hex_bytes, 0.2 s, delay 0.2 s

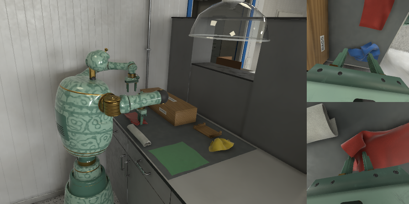R -68 729 1521, -2 100 3, -49 -3 87, 27. L -164 562 1808, 0 100 1, -87 1 -49, 60. Base. Camera 1644, 2 34 94, 100 -5 0

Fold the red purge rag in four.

7FE7F780B800800800CCA800800800800800800748800800800
